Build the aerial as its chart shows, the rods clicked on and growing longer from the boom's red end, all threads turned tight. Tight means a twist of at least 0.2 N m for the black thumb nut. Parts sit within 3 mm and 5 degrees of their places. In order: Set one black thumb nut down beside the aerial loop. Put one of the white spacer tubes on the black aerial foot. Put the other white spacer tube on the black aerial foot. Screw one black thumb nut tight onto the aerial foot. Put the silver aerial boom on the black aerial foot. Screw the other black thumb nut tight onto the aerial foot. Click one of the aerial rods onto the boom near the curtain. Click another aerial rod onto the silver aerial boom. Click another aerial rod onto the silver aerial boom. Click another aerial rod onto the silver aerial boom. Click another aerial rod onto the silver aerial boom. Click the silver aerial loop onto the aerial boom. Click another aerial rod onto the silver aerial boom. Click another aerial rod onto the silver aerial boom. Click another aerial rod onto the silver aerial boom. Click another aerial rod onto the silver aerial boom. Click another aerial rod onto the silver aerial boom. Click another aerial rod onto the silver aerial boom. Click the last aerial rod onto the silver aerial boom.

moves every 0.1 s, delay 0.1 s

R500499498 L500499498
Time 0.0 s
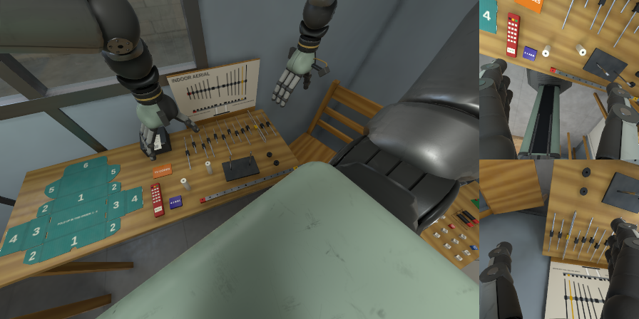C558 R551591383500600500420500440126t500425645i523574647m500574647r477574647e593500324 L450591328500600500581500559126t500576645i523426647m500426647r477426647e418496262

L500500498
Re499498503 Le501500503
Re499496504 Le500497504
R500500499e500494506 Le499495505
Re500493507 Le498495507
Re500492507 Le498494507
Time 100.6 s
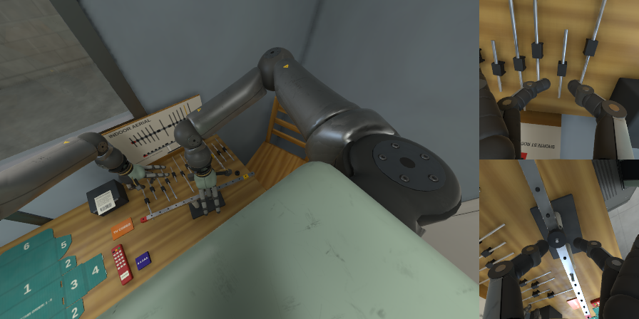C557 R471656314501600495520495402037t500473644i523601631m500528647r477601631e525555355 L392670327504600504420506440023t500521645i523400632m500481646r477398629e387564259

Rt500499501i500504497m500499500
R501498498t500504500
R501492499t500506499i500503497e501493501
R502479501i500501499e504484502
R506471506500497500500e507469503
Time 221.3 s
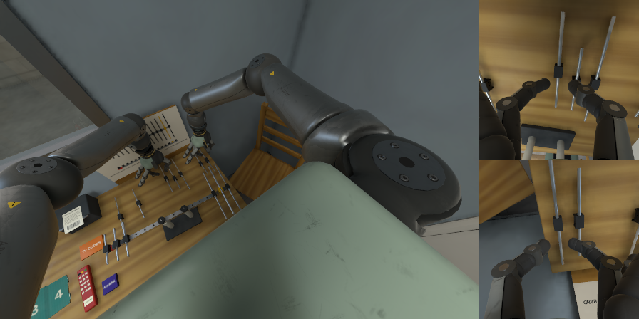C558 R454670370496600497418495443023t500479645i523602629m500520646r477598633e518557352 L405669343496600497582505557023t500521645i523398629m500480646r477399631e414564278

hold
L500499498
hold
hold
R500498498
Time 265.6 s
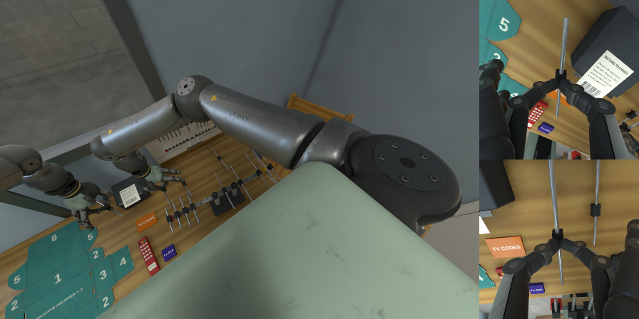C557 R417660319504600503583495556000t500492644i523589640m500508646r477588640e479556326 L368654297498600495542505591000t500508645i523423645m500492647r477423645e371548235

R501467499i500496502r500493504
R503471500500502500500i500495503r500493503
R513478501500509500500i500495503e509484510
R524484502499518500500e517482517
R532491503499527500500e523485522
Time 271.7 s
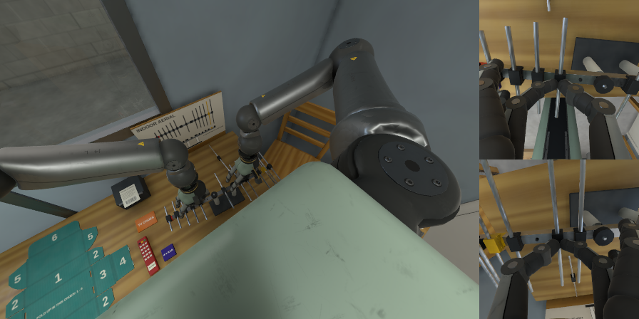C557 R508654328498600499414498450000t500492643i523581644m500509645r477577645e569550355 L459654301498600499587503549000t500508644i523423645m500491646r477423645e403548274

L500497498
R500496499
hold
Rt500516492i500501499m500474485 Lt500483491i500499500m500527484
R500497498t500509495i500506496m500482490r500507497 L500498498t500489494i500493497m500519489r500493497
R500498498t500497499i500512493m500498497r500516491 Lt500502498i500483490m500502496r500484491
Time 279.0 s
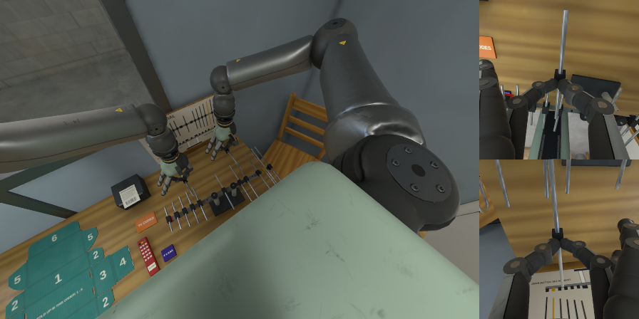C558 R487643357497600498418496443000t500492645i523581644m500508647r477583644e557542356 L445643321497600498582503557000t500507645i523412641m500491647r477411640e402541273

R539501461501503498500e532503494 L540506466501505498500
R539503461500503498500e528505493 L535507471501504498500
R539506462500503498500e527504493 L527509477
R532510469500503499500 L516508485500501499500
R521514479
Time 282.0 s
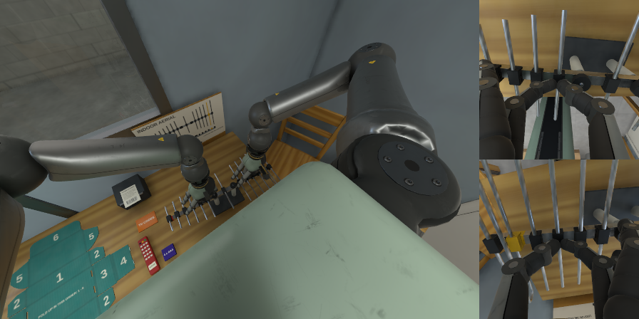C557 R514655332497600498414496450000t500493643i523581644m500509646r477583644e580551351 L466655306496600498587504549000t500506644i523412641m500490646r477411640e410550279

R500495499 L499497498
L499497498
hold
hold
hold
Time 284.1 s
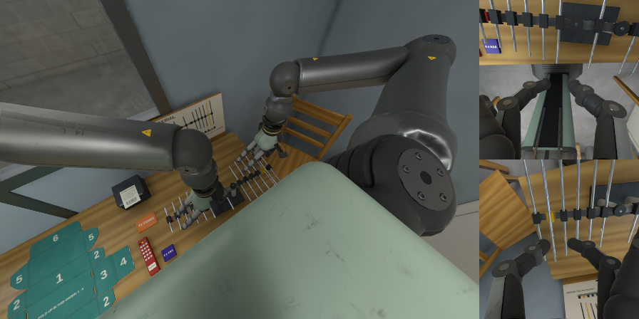C557 R525630339496600498414496450022t500479645i523600631m500519646r477603629e598543339 L477629289496600499587504549023t500521645i523398629m500481646r477400632e415527278

L502498496
hold
hold
hold
hold
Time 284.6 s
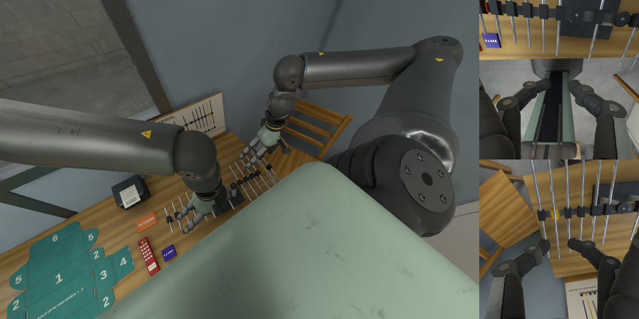C558 R527628341497600498414496450022t500479645i523600631m500519646r477603629e600543338 L479628287496600498587504550023t500521645i523397629m500481646r477400632e416526278

hold
hold
hold
hold
hold
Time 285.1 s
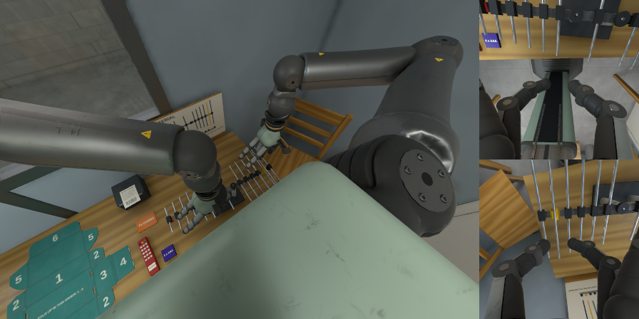C558 R527628341497600498414496450022t500479645i523600631m500519646r477603629e600543338 L479628287496600498587504549023t500521645i523398629m500481646r477400632e416526278

done
